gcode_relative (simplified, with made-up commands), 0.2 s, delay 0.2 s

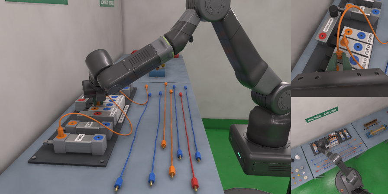R 716 34 868, 26 -58 -77, -91 -42 1, 14. Base. Camera 457 857 1194, 9 -93 -34, -100 -9 -1

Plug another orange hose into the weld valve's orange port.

G91 G1 X-0.4 Y-0.2 Z0.6 A0.0 B0.0 C0.0 S29.2
